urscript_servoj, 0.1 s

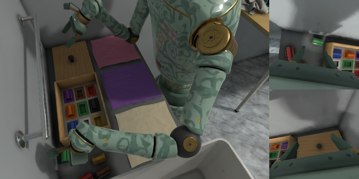R joints 28 3 0 131 143 118 142, 553 -251 177, 76 -1 -65, 0 -100 1, 110. L joints 62 44 -47 84 85 -85 46, 643 293 79, 39 -20 -90, -13 -98 16, 59. Torso joints 228. Base. Camera 503 583 782, -21 -55 -81, -94 35 -1
servoj([0.4817, 0.0547, 0.0030, 2.2875, 2.4881, 2.0604, 2.4777]) # right
rq_move(0) # right
servoj([1.0783, 0.7653, -0.8161, 1.4679, 1.4804, -1.4843, 0.8070]) # left
rq_move(118) # left
set_torso([0.228])
set_base([0.000, 0.000, 0.0000])

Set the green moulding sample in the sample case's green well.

servoj([1.0896, 0.6814, -0.8304, 1.3528, 1.4187, -1.4361, 0.7554]) # left
set_base([0.000, 0.000, 0.0001])
